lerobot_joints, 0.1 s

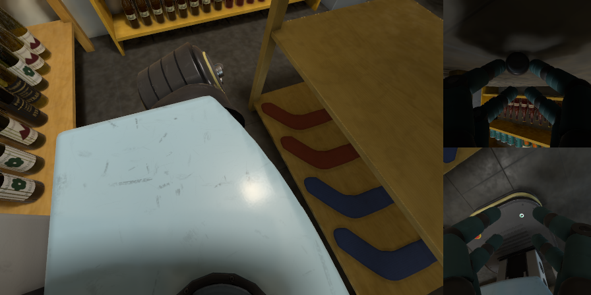R joints 125 59 -94 141 -58 93 17, 272 -161 561, -1 0 -100, -43 -90 1, 34, tips 19 -25 131, 19 25 131, -19 25 131, -19 -26 131. L joints 21 50 -108 56 164 53 -99, 265 575 33, 43 66 -62, -84 55 0, 24, tips 19 20 131, 19 -20 131, -19 -6 131, -19 17 131. Torso joints 172. Base. Head 72 66. Camera 69 57 848, 12 39 -91, 95 -31 0
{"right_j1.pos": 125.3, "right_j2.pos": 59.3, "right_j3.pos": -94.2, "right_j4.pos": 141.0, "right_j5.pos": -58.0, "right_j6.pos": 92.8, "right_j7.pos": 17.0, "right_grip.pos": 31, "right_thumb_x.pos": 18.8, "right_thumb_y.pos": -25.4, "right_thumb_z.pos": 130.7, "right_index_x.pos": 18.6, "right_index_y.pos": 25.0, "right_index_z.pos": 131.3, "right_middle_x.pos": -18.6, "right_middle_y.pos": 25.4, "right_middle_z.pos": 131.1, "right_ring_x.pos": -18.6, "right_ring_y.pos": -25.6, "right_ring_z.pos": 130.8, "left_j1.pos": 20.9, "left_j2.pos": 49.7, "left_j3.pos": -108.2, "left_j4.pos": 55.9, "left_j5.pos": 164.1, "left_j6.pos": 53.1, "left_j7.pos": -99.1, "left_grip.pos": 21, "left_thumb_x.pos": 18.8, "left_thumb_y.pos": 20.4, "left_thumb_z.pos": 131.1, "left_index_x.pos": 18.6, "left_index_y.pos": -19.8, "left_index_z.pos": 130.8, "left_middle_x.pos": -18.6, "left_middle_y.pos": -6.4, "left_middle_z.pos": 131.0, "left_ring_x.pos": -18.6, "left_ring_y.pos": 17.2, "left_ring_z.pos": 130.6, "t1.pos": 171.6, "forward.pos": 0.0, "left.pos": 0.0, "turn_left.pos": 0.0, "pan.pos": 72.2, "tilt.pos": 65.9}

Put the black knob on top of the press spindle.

{"right_j1.pos": 125.3, "right_j2.pos": 59.3, "right_j3.pos": -94.2, "right_j4.pos": 141.0, "right_j5.pos": -58.0, "right_j6.pos": 92.8, "right_j7.pos": 17.0, "right_grip.pos": 31, "right_thumb_x.pos": 18.9, "right_thumb_y.pos": -25.4, "right_thumb_z.pos": 130.7, "right_index_x.pos": 18.6, "right_index_y.pos": 25.2, "right_index_z.pos": 130.6, "right_middle_x.pos": -18.6, "right_middle_y.pos": 25.9, "right_middle_z.pos": 131.0, "right_ring_x.pos": -18.6, "right_ring_y.pos": -25.7, "right_ring_z.pos": 130.8, "left_j1.pos": 20.9, "left_j2.pos": 49.7, "left_j3.pos": -108.2, "left_j4.pos": 55.9, "left_j5.pos": 164.1, "left_j6.pos": 53.1, "left_j7.pos": -99.1, "left_grip.pos": 3, "left_thumb_x.pos": 18.8, "left_thumb_y.pos": -5.0, "left_thumb_z.pos": 118.5, "left_index_x.pos": 18.6, "left_index_y.pos": 16.7, "left_index_z.pos": 109.7, "left_middle_x.pos": -18.6, "left_middle_y.pos": 25.9, "left_middle_z.pos": 106.1, "left_ring_x.pos": -18.6, "left_ring_y.pos": -18.7, "left_ring_z.pos": 108.9, "t1.pos": 171.6, "forward.pos": 0.1, "left.pos": 0.0, "turn_left.pos": 0.0, "pan.pos": 72.0, "tilt.pos": 65.9}
